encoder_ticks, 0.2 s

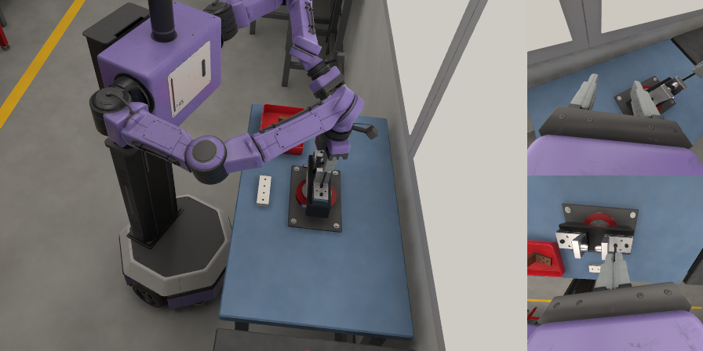R joints 89 8 108 63 -49 -134 -115, 576 -16 1072, 0 0 -100, 62 -78 0, 4. L joints 109 74 74 135 30 65 47, 533 204 1084, 80 -18 -58, -21 -98 0, 60. Torso joints 773. Base. Camera 761 -841 1980, -26 59 -76, 87 48 7
3065,2142,3277,2768,1489,527,738,4,3283,2888,2890,3583,2388,2784,2583,60,773,0,0,2048

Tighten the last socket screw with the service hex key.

3031,2131,3328,2770,1470,478,501,0,3283,2888,2892,3584,2388,2785,2582,60,773,0,0,2048
